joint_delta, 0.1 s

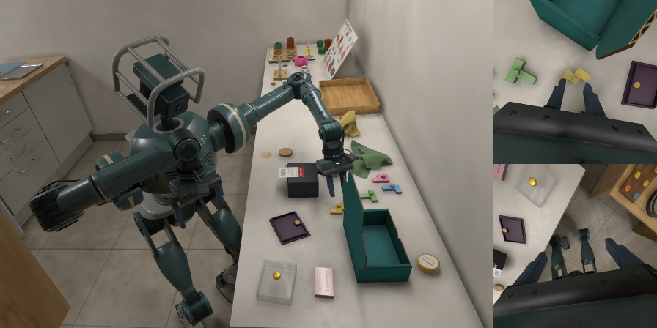R joints 125 34 -90 108 -56 99 -103, 352 -103 244, 0 0 -100, 0 -100 0, 110. L joints -26 104 23 116 97 -61 8, 434 363 70, 31 -14 -94, -40 -92 0, 34. Torso joints 267. Base. Camera 975 -374 851, -67 46 -58, 63 77 -11

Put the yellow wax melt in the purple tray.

L486498492502486521504500 B500500500
